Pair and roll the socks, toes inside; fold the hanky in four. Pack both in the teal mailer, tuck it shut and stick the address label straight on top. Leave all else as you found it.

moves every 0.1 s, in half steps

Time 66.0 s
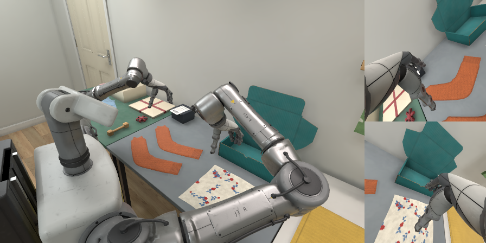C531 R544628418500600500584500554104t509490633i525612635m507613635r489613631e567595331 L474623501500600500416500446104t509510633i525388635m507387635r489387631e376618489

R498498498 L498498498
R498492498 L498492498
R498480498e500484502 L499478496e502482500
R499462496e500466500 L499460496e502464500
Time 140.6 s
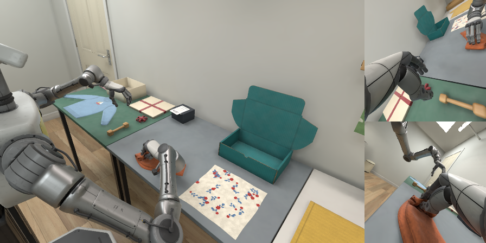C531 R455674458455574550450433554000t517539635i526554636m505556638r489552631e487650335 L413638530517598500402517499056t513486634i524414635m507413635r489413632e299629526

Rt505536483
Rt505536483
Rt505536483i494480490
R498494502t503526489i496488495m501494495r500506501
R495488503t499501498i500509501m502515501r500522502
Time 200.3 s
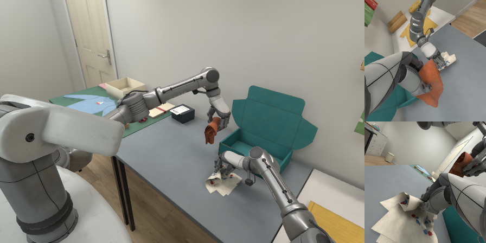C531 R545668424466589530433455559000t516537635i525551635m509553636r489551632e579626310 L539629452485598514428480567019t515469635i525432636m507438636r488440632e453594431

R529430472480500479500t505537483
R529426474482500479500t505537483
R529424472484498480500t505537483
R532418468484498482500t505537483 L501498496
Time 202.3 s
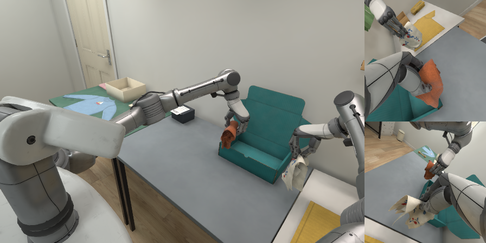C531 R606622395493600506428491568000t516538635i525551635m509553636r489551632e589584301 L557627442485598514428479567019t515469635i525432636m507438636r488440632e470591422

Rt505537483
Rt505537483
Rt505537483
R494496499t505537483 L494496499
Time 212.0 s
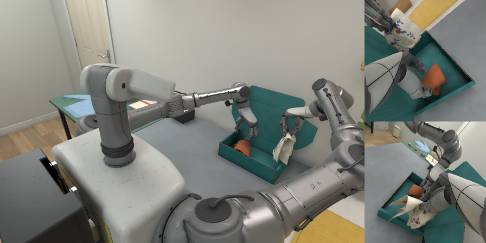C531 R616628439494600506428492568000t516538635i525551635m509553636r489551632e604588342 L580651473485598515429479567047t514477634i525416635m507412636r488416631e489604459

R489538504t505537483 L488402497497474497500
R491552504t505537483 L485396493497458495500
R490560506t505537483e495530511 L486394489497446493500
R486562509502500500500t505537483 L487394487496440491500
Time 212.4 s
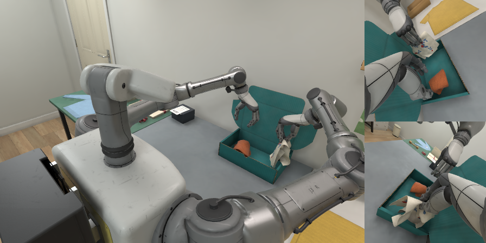C531 R615639440494600506428492568000t516538635i525551635m509553636r489551632e604594342 L578630472485598509413483546051t513483634i525416635m507415636r488415631e481597465

R481556512503500503500t505537483 L491396486494438488500
R475552519508502508500t505537483 L501402488494438488500
R467546527514500511500t505537483 L513406489496438489500e502456498
R465542529515500514500t505537483 L529414490501438486500e512454491
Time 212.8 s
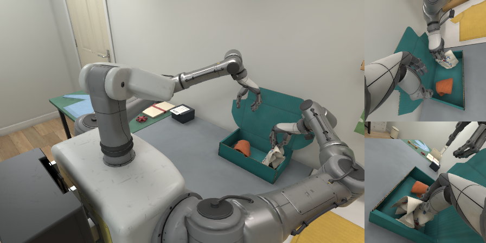C531 R611649443490599509428486568000t516538635i525551635m509553636r489551632e603602344 L578612470490600502401490509051t513483634i525416635m507415636r488415631e476589468

R465540529513500513500t505537483 L541420491507438479500
R467544527513500513500t505537483 L555428492508438475500
R469546526512500511500t505537483 L567436493510438476500
R473548520510502510500t505537483 L575444497512436476500
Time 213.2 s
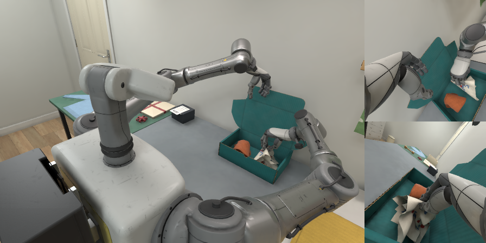C531 R604658450480596519430473566000t516538635i525551635m509553636r489551632e600611347 L588596469504600503407505465052t513483634i525416635m507415635r488415631e483581463

R475548519510502510500t505537483e478536524 L578448501512438474500
R476548517510500510500t505537483e475532529 L577460522508456481500
R475548521510500509500t505537483 L574478544506480491500
R475550521510500509500t505537483 L550492540503494497500
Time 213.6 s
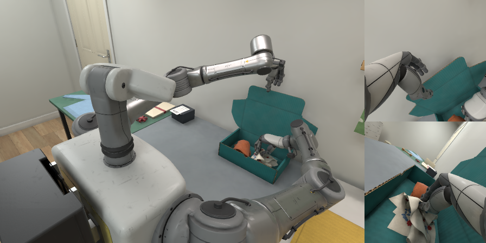C531 R599668455473593525433463564000t516538635i525551635m509553636r489551632e596618351 L605586472514598512427519434052t513483634i525416635m507415635r488415631e498575450

R475548519510500509500t505537483
R479532512507500506500t505537483 L499498504
Rt505537483 L493500503502500498500
Rt505537484
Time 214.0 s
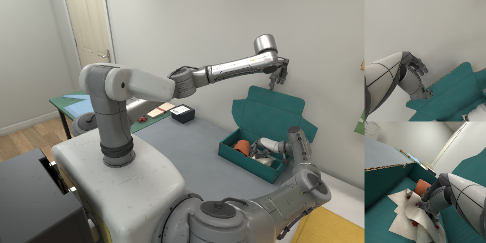C531 R595675459468590531435456562000t516538635i525551635m509553636r489551632e592623354 L610585476515598514428520434052t513483634i525416635m507415635r488415631e501574447

Rt505537484
Rt505537484
R494508499t505537483
Rt505537483 L496498501
Rt505537483 L495498503
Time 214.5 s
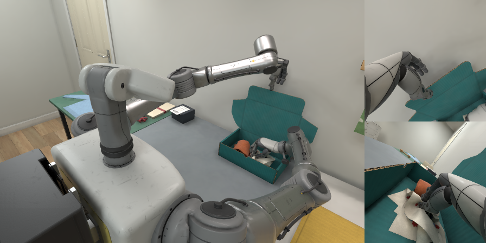C531 R595675459469590531435456562000t516538635i525551635m509553636r489551632e592623354 L610586476515598514428521434052t513483634i525416635m507415635r488415631e501574447

Rt505537483
Rt505537483
Rt505537483 L496500501
Rt505537483
R497498497497500497500t505537483
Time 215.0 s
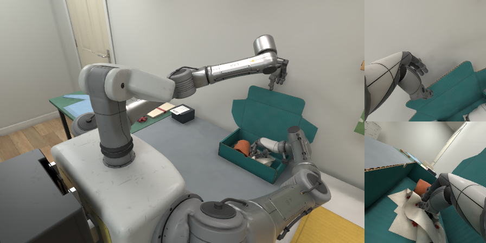C531 R595675459469590530435456562000t516538635i525551635m509553636r489551632e592623354 L610586477515598514428521434052t513483634i525416635m507415635r488415631e500575448

R502474490492500492500t505537483
R507448485487500487500t505537483
R513428480483500484500t505537483
R513426480484500482500t505537483e519434496
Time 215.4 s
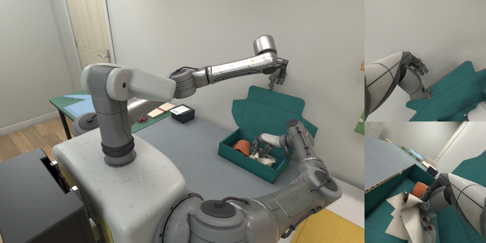C531 R597667456476594522432467565000t516538635i525551635m509553636r489551632e596617351 L610586477515598514428520434052t513483634i525416635m507415635r488415631e500575448

R515428481484500482500t505537483
R517432481483500484500t505537483
R517434479483500484500t505537483
R517434479486500482500t505537483
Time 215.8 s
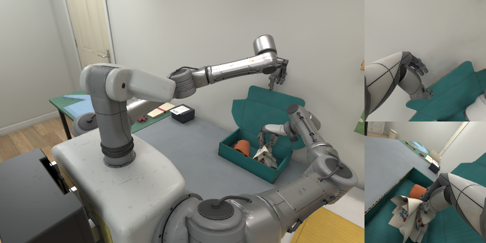C531 R602654452488599511429483568000t516538635i525551635m509553636r489551632e600604349 L610586477515598514428520434052t513483634i525416635m507415635r488415631e500575448

R518432477484500482500t505537483
R515442481485500486500t505537483
R507468489t505537483
Rt505537483
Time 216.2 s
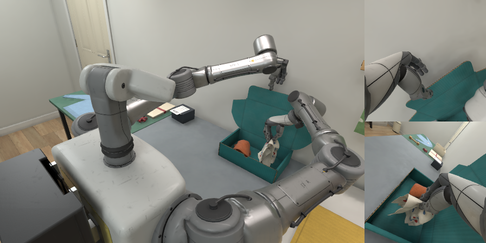C531 R606643448497600503428496569000t516538635i525551635m509553636r489551632e600595349 L610586477515598514428521434052t513483634i525416635m507415635r488415631e500575448

R498500500t505537483
R496498499t505537483
R494496499500500498500t505537483
Rt505537483
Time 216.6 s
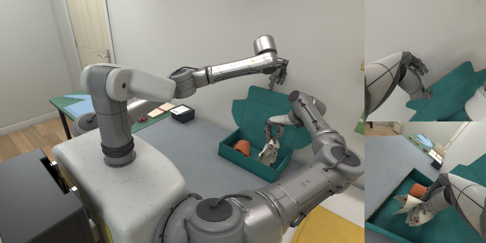C531 R606643448497600502428496569000t516538635i525551635m509553636r489551632e600595349 L610586477515598514428520434052t513483634i525416635m507415635r488415631e500575448

Rt505537483
Rt505537483
Rt505537483
Rt505537483
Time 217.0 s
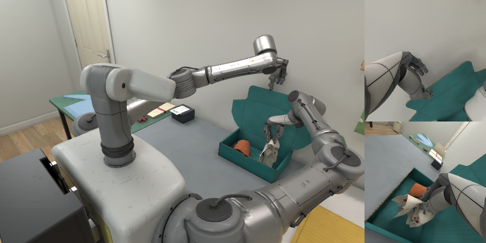C531 R606643448498600502428496569000t516538635i525551635m509553636r489551632e600595349 L610586477515598514428520434052t513483634i525416635m507415635r488415631e500575448

Rt505537483
Rt505537483
Rt505537483
Rt505537483
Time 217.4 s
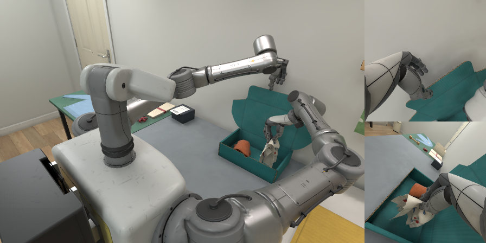C531 R606643448498600502428496569000t516538635i525551635m509553636r489551632e600595349 L610586477515598514428521434052t513483634i525416635m507415635r488415631e500575448

Rt505537483
Rt505537483
Rt505537483
Rt505537483
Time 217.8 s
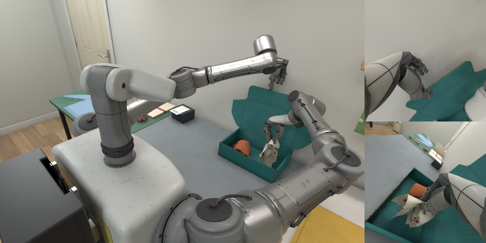C531 R606643448498600502428496569000t516538635i525551635m509553636r489551632e600595349 L610586477515598514428520434052t513483634i525416635m507415635r488415631e500575448

Rt505537483
Rt505537483
Rt505537483
Rt505537483
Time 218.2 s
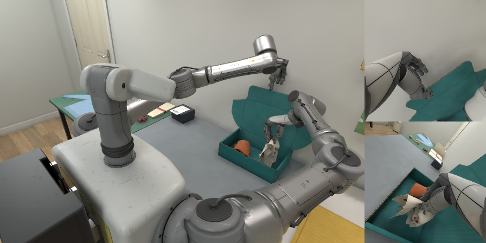C531 R606643448498600502428496569000t516538635i525551635m509553636r489551632e600595349 L610586477515598514428521434052t513483634i525416635m507415635r488415631e500575448

R501504496t505537483
R509518488497500497500t505537483e496500507
R512532484495500495500t505537483
R507540489495500493500t505537483
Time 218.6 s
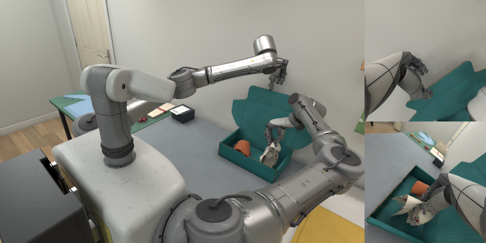C531 R608647446499600501428499569000t516538635i525551635m509553636r489551632e601595348 L610586477515598514428521434052t513483634i525416635m507415635r488415631e500575447

R496544499495500495500t505537483
R486546509495500495500t505537483
R480544516495500495500t505537483
R476544517495500493500t505537483
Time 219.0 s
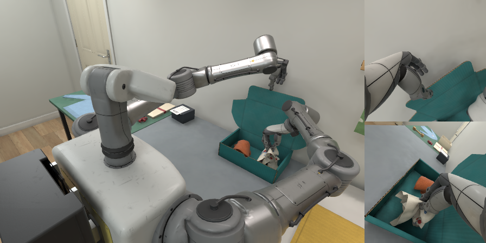C531 R606657448503600497428504569000t516538635i525551635m509553636r489551632e599599351 L610586477515598514428521434052t513483634i525416635m507415635r488415631e500575447

R473542518494500492500t505537483
R473540520494500492500t505537483
R472538524494500492500t505537483
R470538524494500492500t505537483
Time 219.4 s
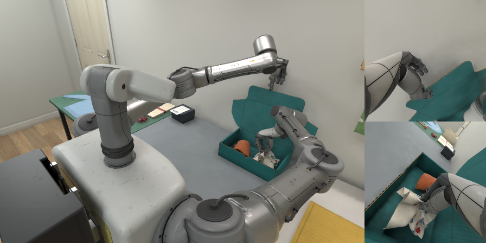C531 R602666452507599492428511569000t516538635i525551635m509553636r489551632e595603357 L610586477515598514428521434052t513483634i525416635m507415635r488415631e500575447

R468534523495500493500t505537483
R470530522495500493500t505537483
R475530519495500493500t505537483e464510541
R478528515t505537483e468508540
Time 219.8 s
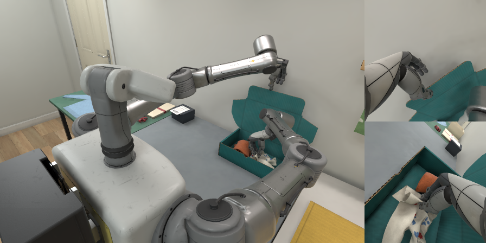C531 R596673457512599488428517568000t516538635i525551635m509553636r489551632e589606364 L610586477515598514428520434052t513483634i525416635m507415635r488415631e500575448

R483522511t505537483e476512525
R489512504t505537483
Rt505537483
Rt505537483
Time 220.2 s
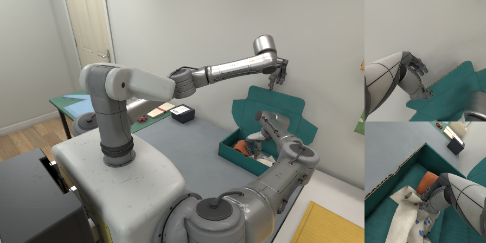C531 R595676459513598488429517568000t516538635i525551635m509553636r489551632e587607366 L610586477515598514428521434052t513483634i525416635m507415635r488415631e500574448

Rt505537483
Rt505537483
Rt505537483
Rt505537483
Rt505537483
R497498497t505537483
R504472493503500505500t505537483
R512436484510500510500t505537483
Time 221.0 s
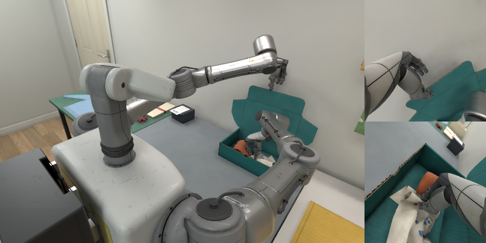C531 R595675459511599489428516568000t516538635i525551635m509553636r489551632e588606366 L610586477515598514428521434052t513483634i525416635m507415635r488415631e500575448

R520410476513500513500t505537483
R521404472513500515500t505537483
R518400475513500513500t505537483e527464473
R513396480511500513500t505537483e519456478
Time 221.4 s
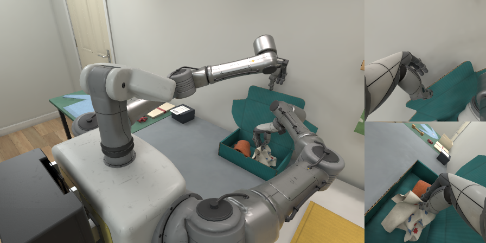C531 R599656454502600499428503569000t516538635i525551635m509553636r489551632e596600356 L610586477515598514428521434052t513483634i525416635m507415635r488415631e500574448

R508392483508500510500t505537483
R506388485506500508500t505537483
R504384484505500507500t505537483
R500390482505500507500t505537483
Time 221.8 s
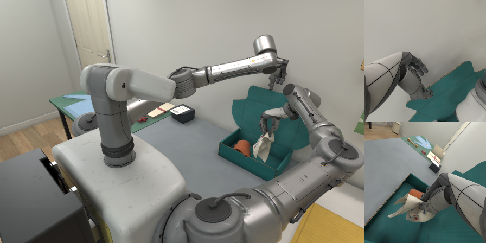C531 R601634452497600504428495569000t516538635i525551635m509553636r489551632e599590351 L610586477515598514428520434052t513483634i525416635m507415635r488415631e500575448

R480410473505500507500t505537483e511462478
R458440458505500505500t505537483e524474450
R433468442503500505500t505537483
R417490432503500505500t505537483 L497498497
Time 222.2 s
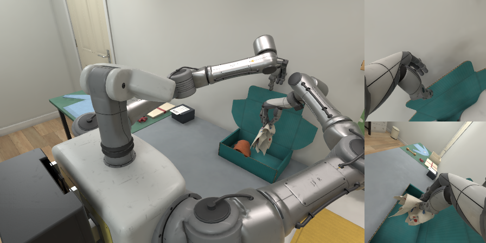C531 R593620444493599507428490569000t516538635i525551635m509553636r489551632e604584340 L610586477515598514428520434052t513483634i525416635m507415635r488415631e500575448

R408498428503500505500t505537483
R406500427503500507500t505537483e522504429
R407502429503498507500t505537483e516498438
R408506436505498507500t505537483e513502445
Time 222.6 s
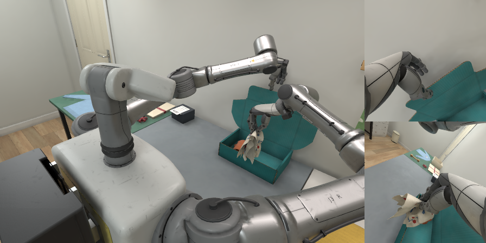C531 R577619431491599510428487569000t516538635i525551635m509553636r489551632e609583323 L610586477515598514428520434052t513483634i525416635m507415635r488415631e500574448

R411516451t505537483e508510465
R418528473503500507500t505537483e504514482
R424548501505500507500t505537483
R431564525505500507500t505537483
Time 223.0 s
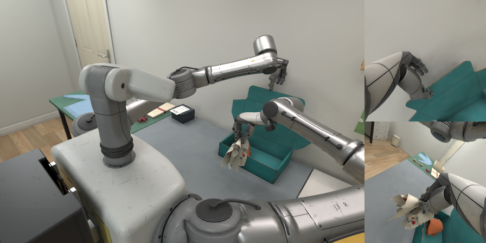C531 R560624423487598512429482568000t516538635i525551635m509553636r489551632e610585319 L610586477515598514428520434052t513483634i525416635m507415635r488415631e500575447

R433574540505500507500t505537483
R436578545505500505500t505537483
R453576534507500506500t505537483
R474572517508500508500t505537483
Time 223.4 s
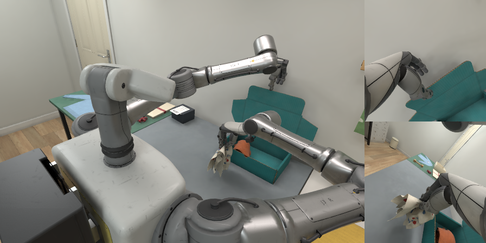C531 R546641432483597516430477567000t516538635i525551635m509553636r489551632e609596328 L610586477515598514428520434052t513483634i525416635m507415635r488415631e500575447

R498568498510500509500t505537483e502556484
R514564483512500509500t505537483
R525560473512500511500t505537483
R530556468510500510500t505537483
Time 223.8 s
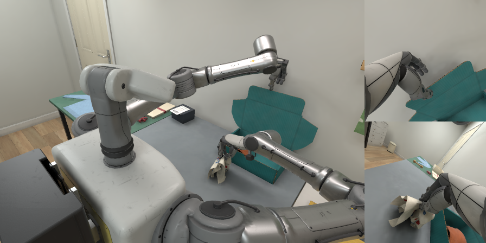C531 R548654429476594523431467565000t516538635i525551635m509553636r489551632e609607322 L610586477515598514428521434052t513483634i525416635m507415635r488415631e500575447

R532554466508500508500t505537483
R532552466508500508500t505537483
R535548465506500508500t505537483
R535544463506500508500t505537483
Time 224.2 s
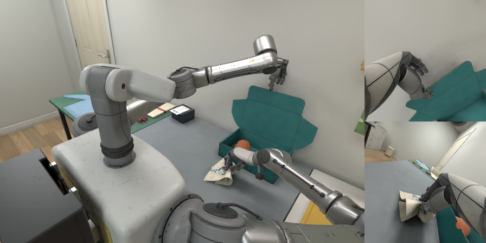C531 R555664424471591528433460563000t516538635i525551635m509553636r489551632e609618310 L610586477515598514428521434052t513483634i525416635m507415635r488415631e500575447

R538538461505500505500t505537483
R538532461503500505500t505537483e493528457
R538524461503500503500t505537483
R540520462502500502500t505537483
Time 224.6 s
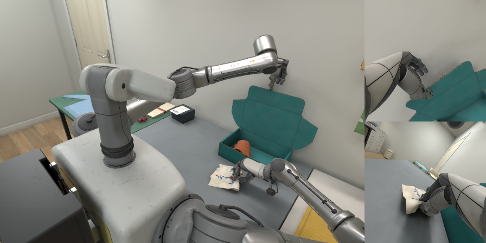C531 R564672415467589532435454561000t516538635i525551635m509553636r489551632e608624300 L610586477515598514428521434052t513483634i525416635m507415635r488415631e500575448

R538516459502500502500t505537483
R538512461t505537483
R537508463t505537483
R537504465t505537483e498498475
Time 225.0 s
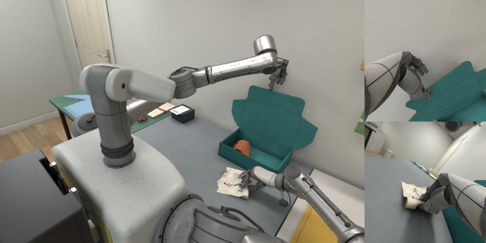C531 R572675407466588533436453561000t516538635i525551635m509553636r489551632e606626292 L610586477515598514428521434052t513483634i525416635m507415635r488415631e500575448

R535502465t505537483e498496475
R535502465t505537483e497498477
R524502475t505537483e497502485
R511500488t505537483e498502498
